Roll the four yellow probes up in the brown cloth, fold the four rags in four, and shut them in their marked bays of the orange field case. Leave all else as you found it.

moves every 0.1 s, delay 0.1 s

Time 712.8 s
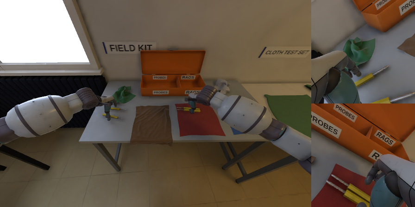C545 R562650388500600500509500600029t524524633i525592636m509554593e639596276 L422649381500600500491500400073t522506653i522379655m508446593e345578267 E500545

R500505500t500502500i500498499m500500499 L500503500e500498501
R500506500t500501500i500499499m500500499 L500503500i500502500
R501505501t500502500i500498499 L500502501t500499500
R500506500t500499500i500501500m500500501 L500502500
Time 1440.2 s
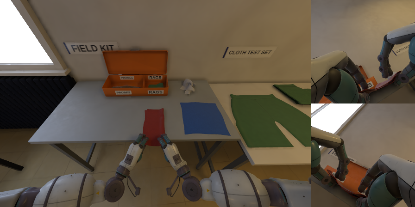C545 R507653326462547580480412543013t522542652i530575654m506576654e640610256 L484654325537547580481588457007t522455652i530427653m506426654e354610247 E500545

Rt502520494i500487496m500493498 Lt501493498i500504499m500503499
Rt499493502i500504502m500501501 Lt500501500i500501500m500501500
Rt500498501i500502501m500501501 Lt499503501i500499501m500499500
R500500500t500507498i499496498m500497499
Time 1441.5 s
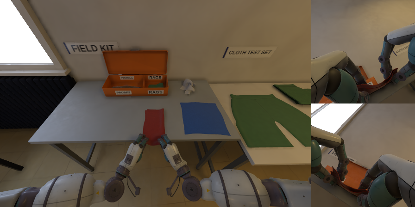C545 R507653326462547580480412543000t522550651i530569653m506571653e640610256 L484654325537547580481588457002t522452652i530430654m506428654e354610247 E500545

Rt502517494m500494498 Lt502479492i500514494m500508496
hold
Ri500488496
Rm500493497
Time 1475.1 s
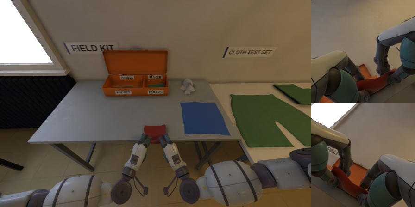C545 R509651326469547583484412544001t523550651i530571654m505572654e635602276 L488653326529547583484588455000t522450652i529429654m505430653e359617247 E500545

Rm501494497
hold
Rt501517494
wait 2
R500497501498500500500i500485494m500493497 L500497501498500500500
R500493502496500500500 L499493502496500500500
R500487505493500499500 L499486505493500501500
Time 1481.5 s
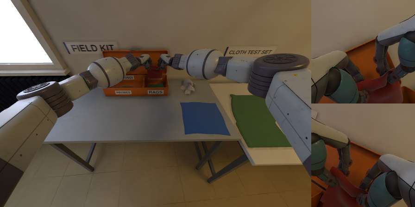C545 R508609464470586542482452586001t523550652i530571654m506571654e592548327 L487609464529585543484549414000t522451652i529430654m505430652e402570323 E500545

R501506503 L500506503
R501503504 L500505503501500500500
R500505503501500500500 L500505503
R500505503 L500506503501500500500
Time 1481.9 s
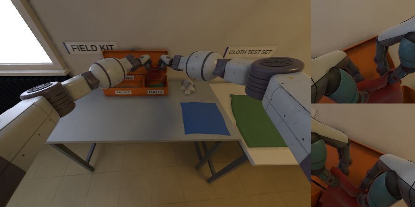C545 R508611466470585543483451585001t523550652i530571654m506571654e591550328 L487611465529585544484550415000t522451652i529430654m505430652e404571323 E500545

R500505503501500500500 L500505503
R501504504 L500505503
R501505503501500500500 L500505503501500500500
R501505503 L500505503
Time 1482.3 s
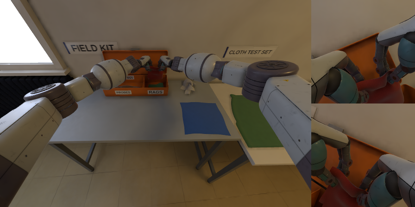C545 R508613467470585544483450585001t523550652i530571654m506571654e590553328 L488613466529585544484550415000t522451652i529430654m505430652e406572323 E500545

R501506503 L500505503501500501500
R501505503 L500504503
R501506502 L500506502
R501506501 L500506502
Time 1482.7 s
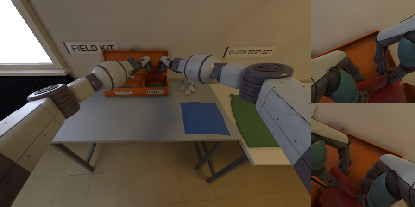C545 R508615468470584545482449584001t523550652i530571654m506571654e589555328 L488615468529584545483551416000t522451652i529430654m505430652e407573324 E500545

R501506501 L500506502
R500505501 L499506501e502500500
R500506500 L499506500e501500500
R500505500 L499505500e501501500
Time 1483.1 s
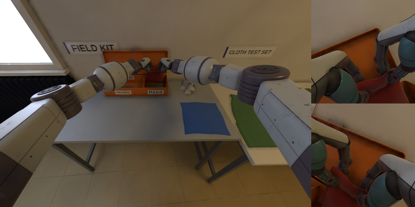C545 R508618469470584544482449584001t523550652i530571654m506571654e588557328 L488619468529584545483551416000t522451652i529430654m505430652e409574324 E500545

R501506500 L500506500e502502500
R501506500 L500506500
R501506500 L500506500
R500507499499500500500 L499507499499500500500
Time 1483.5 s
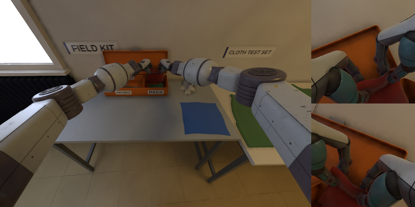C545 R508620469470584545483449584001t523550652i530571654m506571654e587559328 L488620469529584545483551416000t522451652i529430654m505430652e409575324 E500545

R500506499 L499506499
R500504498499500500500 L499505499499500500500
R501505498 L500506498
R501505498498500500500 L500505498498500500500
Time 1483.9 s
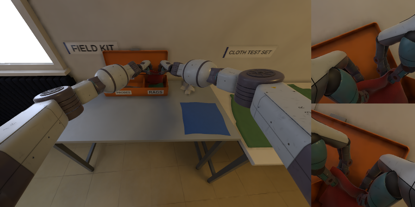C545 R508623468470585543483450585001t523550652i530571654m506571654e587560328 L488623468529585545483550415000t522451652i529430654m505430652e410576324 E500545

R501505497497500500500 L500505497
R500503497 L499504497498500500500
R500505496498500500500 L499505496497500500500
R500506496497500500500 L500505497
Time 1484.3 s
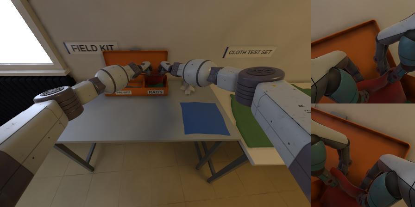C545 R508625467470586541483452586001t523550652i530571654m506571654e587558328 L488625467529586543483548414000t522451652i529430654m505430652e410576324 E500545

R501504497 L500504497498500500500
R501504496498500500500 L500505496497500500500
R500505496497500499500 L499504496497500500500
R500502497 L500504496497500500500
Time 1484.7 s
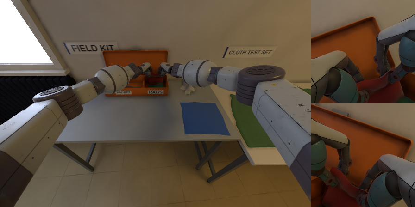C545 R508627465470587539483455588001t523550652i530571654m506571654e587557328 L488627466529587540483545412000t522451652i529430654m505430652e409575324 E500545

R500503496498500500500 L499504496
R501505495497500500500 L499504496498500500500
R501504497497500500500 L500504496497500500500
R501503497497500500500 L500503496497500500500
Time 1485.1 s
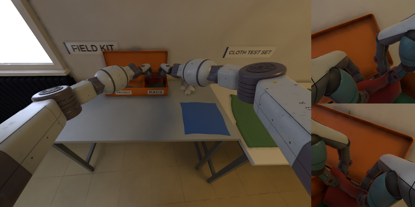C545 R508629464470589536483458589001t523550652i530571654m506571653e586555329 L488629464529588537483542411000t522451652i529430654m505430652e409575324 E500545

R500504496497500500500 L500504496497500500500
R500503496 L499504495
R500504495497500500500 L499503496498500500500
R500504495497500500500 L499504496497500500500
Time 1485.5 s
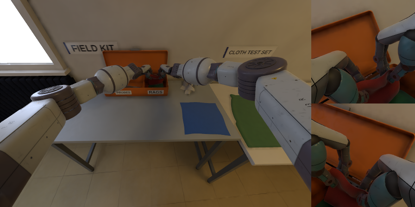C545 R508630462470590533482461591001t523550652i530571654m506571653e585552329 L488631462529590534484539410000t522451652i529430654m505430652e408574324 E500545

R500502496497500500500 L500503496497500500500e499493502
R500504495 L500504496497500500500
R500503496498500500500 L500503496497500500500
R500504496497500500500 L500504496497500500500
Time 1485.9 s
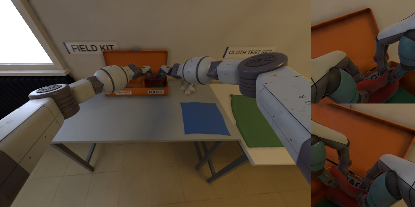C545 R508632460470591529483465592001t523550652i530571654m506571653e585549330 L488632460529591530484536408000t522451652i529430654m505430652e408573324 E500545

R500503496497500500500 L500504496497500500500
R500503496497500499500 L499504495
R501504495 L500504495498500500500
R501502496498500500500 L500503495498500500500
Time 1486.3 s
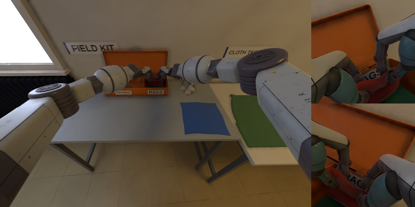C545 R508634458470592526483468593001t523550652i530571654m506571653e583546331 L488634459529592527484533407000t522451652i529430654m505430652e407572324 E500545

R501503495497500500500 L500503495497500500500
R501502496 L500503495497500500500
R500503495498500500500 L499503496
R501505495498500500500 L499504495498500500500
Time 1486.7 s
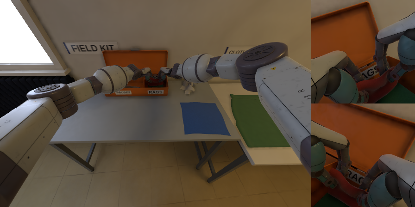C545 R508634457471593523482471594001t523549652i530571654m506571653e582543331 L488635457529593524484529406000t522451652i529430654m505430652e406572324 E500545

R500502496498500500500e500497500 L500503495498500500500
R500503495498500500500 L500503495498500500500
R500503495498500500500 L499504495498500500500
R500503495498500500500 L499503495498501500500
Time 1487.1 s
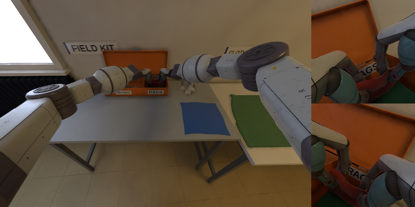C545 R508636455470593521482473595001t523549652i530571654m506571653e582542331 L488637455529593522484527405000t522451652i529430654m505430652e406573323 E500545

R500502495498500500500e503499499 L499503495498501500500
R501502495498500500500e505502499 L500503496498500500500
R501503496e505503499 L500503496
R501501497499500500500e504502499 L500501497499500500500
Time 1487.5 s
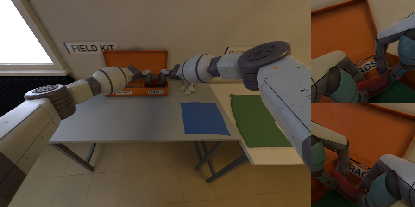C545 R509638453470594518482476595001t523549652i530571654m506571653e583542331 L488639453529594519483525404000t522451652i529430654m505430652e405573323 E500545

R500501498
hold
hold
hold
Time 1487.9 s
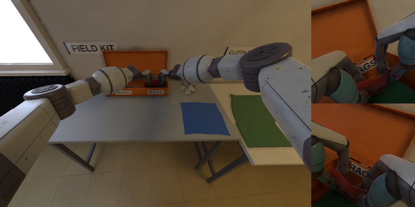C545 R508638452470594517482477596001t523549652i530571654m506571653e584543330 L488639452529594518483524404000t522451652i529430654m505430652e404573323 E500545

hold
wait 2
Rt501517493m500494498
Rt500513495i499488496m500495498 L500500500499500500500t502485495i500511497m501502500
R501500499499500500500t500511496i500490497m500496499e502501500 L500500499t501487496i500510497
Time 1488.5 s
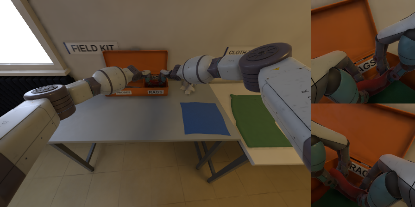C545 R508638452470594517482477596001t523549652i530571654m506571654e584543330 L488639452529594518483524404000t522451652i529430654m506430652e404573323 E500545

Rt500509497i500492497m501497499e503503500 L500500498498500500500t501490497i500508498m500501500
R501500499498500500500t499503499i500496499m500499500e503504499 L500501498498500500500t500496499i501503499m500500501
R500499499t498493501i500504500m500504500e503504499 L500500499498500500500t500506501i501496500m500495501
R500499499498500500500t498495501i500502500m500501500e503505499 L500501499498500500500t500505501i500499500m500499501
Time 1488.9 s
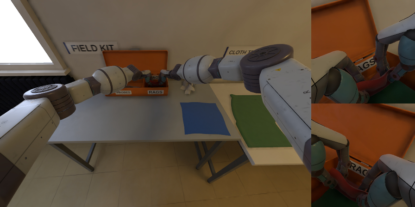C545 R509638451471594515482479596003t523548652i530571654m506571654e585544330 L488639451529594516484521404002t522452652i530429654m506429654e404572323 E500545

R500501498t498491501i500505500m500504500e504507499 L500501498498500500500t499508501i500496501m500496501
R499500499499500501500t499495501m500501501e504507499 Lt500503500i500499500m500499500
R500500499499500500500t499494500i500505500m500504500e503505499 L500499499499500500500t500504500i500496500m500496500
R500500498498500500500t500494500i500506500m500507500 L500500498498500500500t500506500i500494500m500494500
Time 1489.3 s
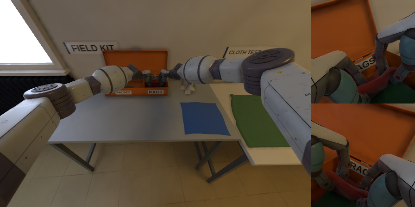C545 R509638451470595513482481597016t521539653i530576654m506575655e586546330 L488639450529595514484519403012t521458653i530426654m506426655e405572323 E500545

Rt500494500i500506500m500507500 Lt500508500i500492500m500492500
Li500494500
R500501500
Rt501500500m500501500
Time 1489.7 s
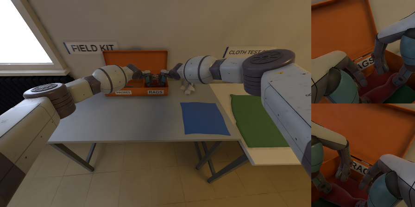C545 R509638450470595512482482597028t521533653i530582654m506582654e587546329 L488639450529595512484518403028t521466653i530418654m506418654e405571323 E500545

hold
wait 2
R500498499 L500499499499500500500
R500497498499500500500t500499500i500501500 L500497498t500501500
R501495498498500500500 L500495497498500500500i500499500m500499500
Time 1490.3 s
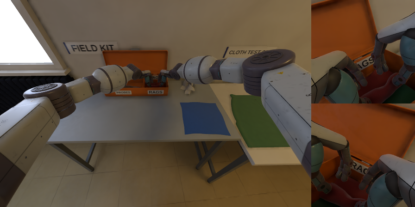C545 R509637450470595512482482597029t521533653i530582654m506583654e587546329 L488639450529595512484517403029t521466653i530417654m506417655e405571323 E500545

R501495497498500500500 L499495497498500500500
R500495497498500500500 L499495497498500500500
R500496496498500500500m500501500 L500495497498500500500t500501500
R500495497498500500500 L500495497498500500500
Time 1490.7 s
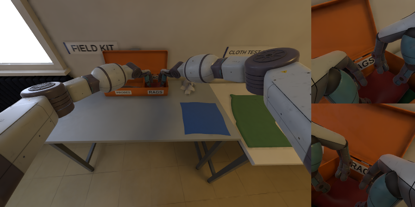C545 R509636449470595509482485597030t521533653i530583654m506583654e588545329 L488637448529595509484515402030t521467653i530416655m506416655e404570323 E500545

R500494497498500500500 L500495497498500500500
R500494497498500500500 L500495496498500500500
R500494497498500500500 L500495497498500500500
R500494498 L500495497498500500500e498493501
